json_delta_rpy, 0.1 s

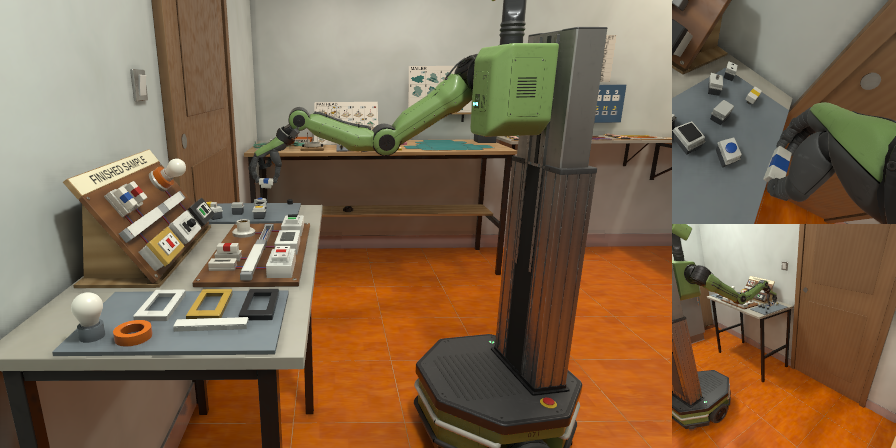R 732 -259 895, 4 -2 -100, 97 -22 4, 40, tips 15 19 124, 24 74 125, 7 74 125, -10 40 59. Base. Camera 767 1321 1200, -16 -95 -28, -99 17 -1

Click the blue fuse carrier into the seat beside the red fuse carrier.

{"arm": {"position": {"x": -13.8, "y": 0.9, "z": 4.0}, "rotation": {"roll": -1.0, "pitch": -3.2, "yaw": 0.3}, "grip": 0.27}}
